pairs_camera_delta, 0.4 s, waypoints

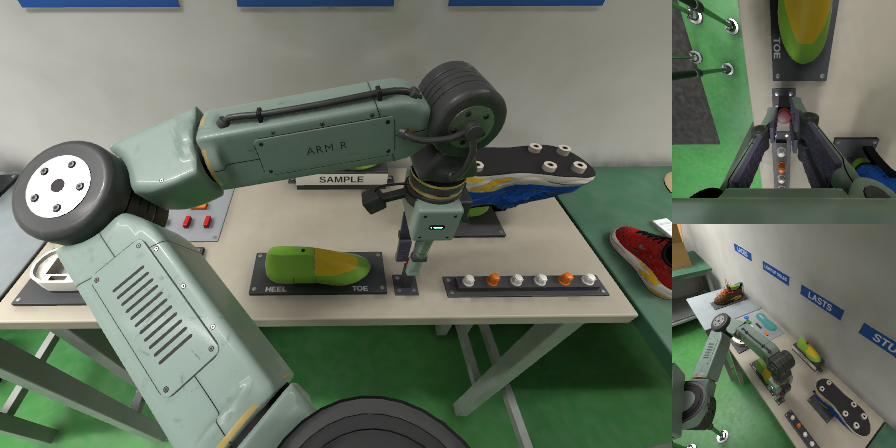R 118 54 488, 0 68 74, -1 -74 68, 15. Base. Head 17 47. Camera 469, 0 -68 -73

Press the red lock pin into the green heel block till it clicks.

position x=-7 y=-46 z=-47 rotation rx=-0.5 ry=-0.4 rz=-0.4 grip=-15 | base forward=+0 left=+0 turn_left=+0.0 | head pan=-0.1 tilt=+0.0
